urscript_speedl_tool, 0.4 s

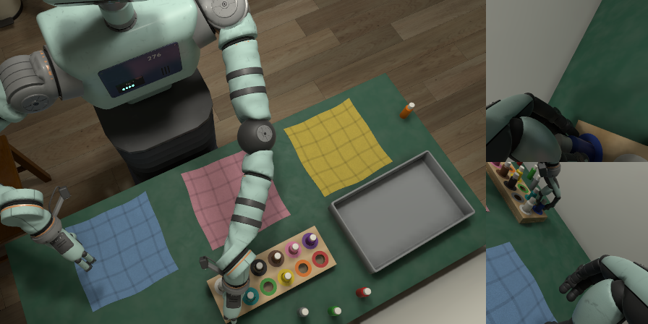R -367 981 148, 0 100 0, 67 0 -75, 36, tips 13 15 104, 18 64 105, 3 64 105. L -17 1093 30, 0 100 2, 1 -2 100, 17, tips 13 -22 105, 18 -51 105, 4 -52 105. Base. Camera 1152, 1 93 36, 100 -1 0

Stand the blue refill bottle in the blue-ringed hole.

speedl(in_tool([0.000, 0.000, 0.000, 0.00, 0.00, 0.00]), a=5) # right
rq_move(139) # right
set_thumb([0.000, 0.000, 0.000]) # right
set_index([0.000, 0.000, 0.000]) # right
set_middle([0.000, 0.000, 0.000]) # right
speedl(in_tool([0.000, 0.000, 0.000, 0.00, 0.00, 0.00]), a=5) # left
rq_move(204) # left
set_thumb([-0.004, 0.030, 0.007]) # left
set_index([0.001, -0.020, 0.006]) # left
set_middle([0.001, -0.008, 0.002]) # left
set_base([0.000, 0.000, 0.000])
